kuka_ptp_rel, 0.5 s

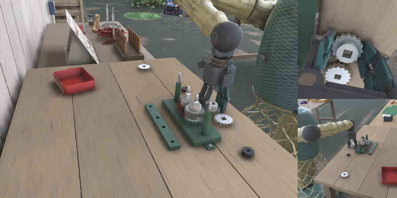R joints 107 1 80 109 -77 -75 -1, 483 265 20, 0 0 -100, -96 -28 0, 55. Torso joints 520. Base. Camera 742 909 418, -6 -86 -50, -100 4 4

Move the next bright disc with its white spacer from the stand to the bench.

PTP_REL {A1 -0.06, A2 -0.02, A3 -0.08, A4 -0.03, A5 -0.01, A6 0.04, A7 -0.04}
GRIP(70.6)
